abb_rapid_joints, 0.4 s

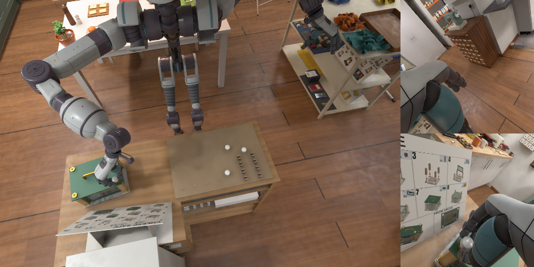R joints 116 53 -107 104 56 -91 116, 747 -343 185, 1 2 -100, 50 -87 -1, 18, tips 21 37 153, 34 75 155, 9 76 154. L joints 88 136 -63 128 74 -72 69, 267 740 409, -1 1 -100, -38 -93 -1, 119, tips 22 14 152, 30 -130 154, 6 -130 154. Torso joints 489. Base. Camera 1173 58 1210, -52 3 -86, 12 99 -4
T_ROB_R: MoveAbsJ [116.4,52.7,-106.8,104.5,55.9,-90.8,115.8], vmax, fine, tool0;
T_ROB_R: g_MoveTo 18.3;
T_ROB_R: Set_thumb [21.3,37.0,152.9];
T_ROB_R: Set_index [33.6,75.1,154.9];
T_ROB_R: Set_middle [8.8,76.3,154.2];
T_ROB_L: MoveAbsJ [88.4,136.1,-63.4,127.8,74.1,-72.2,69.2], vmax, fine, tool0;
T_ROB_L: g_MoveTo 119.0;
T_ROB_L: Set_thumb [21.5,13.6,151.9];
T_ROB_L: Set_index [29.9,-129.6,153.6];
T_ROB_L: Set_middle [5.8,-130.1,154.5];
Set_torso [489.3];
Set_base [0.0,0.0,0.0];

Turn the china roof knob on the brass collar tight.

T_ROB_R: MoveAbsJ [116.9,41.7,-108.4,88.1,77.9,-108.3,152.2], vmax, fine, tool0;
T_ROB_R: g_MoveTo 3.6;
T_ROB_R: Set_thumb [21.4,49.1,149.9];
T_ROB_R: Set_index [32.1,67.5,152.4];
T_ROB_R: Set_middle [8.2,69.7,152.2];
T_ROB_L: MoveAbsJ [88.5,136.1,-63.3,127.7,74.3,-72.1,69.0], vmax, fine, tool0;
Set_torso [488.4];
